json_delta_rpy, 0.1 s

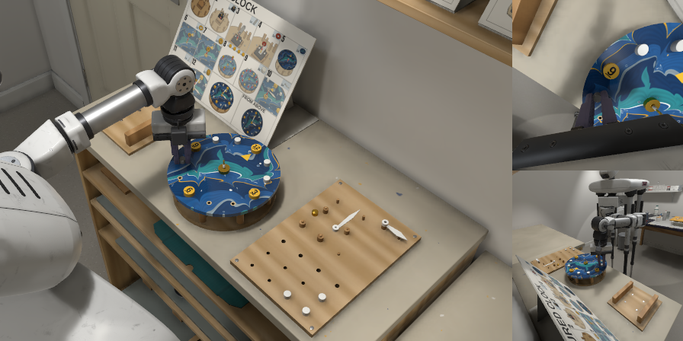R 737 251 68, -1 0 -100, 64 -77 0, 13. Base. Camera 23 -420 1020, 58 39 -72, 57 -82 2

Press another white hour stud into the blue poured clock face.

{"arm": {"grip": 0.23}}
